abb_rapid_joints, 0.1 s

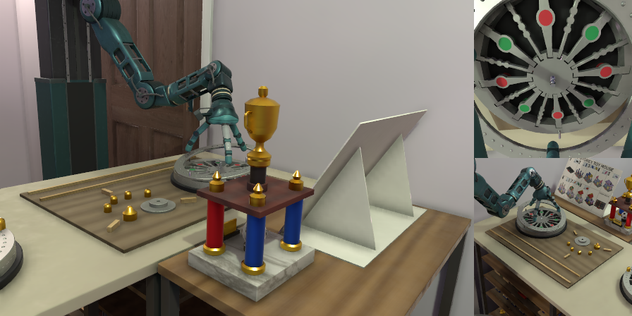R joints -11 31 84 -30 -87 -137, 585 40 93, 0 -1 -100, -79 62 0, 148, tips 0 -97 146, 87 50 144, -89 51 144. Torso joints 662. Base. Camera 1260 -828 353, -56 79 -24, 81 59 5
MoveAbsJ [-10.9,31.2,84.5,-29.7,-87.4,-137.3], vmax, fine, tool0;
g_MoveTo 147.8;
Set_thumb [0.0,-97.5,145.7];
Set_index [87.1,50.3,144.2];
Set_middle [-89.1,51.5,144.3];
Set_torso [661.5];
Set_base [0.0,0.0,0.0];

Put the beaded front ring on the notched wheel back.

MoveAbsJ [-11.1,31.1,84.6,-29.0,-87.3,-136.9], vmax, fine, tool0;
Set_thumb [0.0,-97.8,145.1];
Set_index [87.5,49.9,144.1];
Set_middle [-100.6,58.3,132.9];
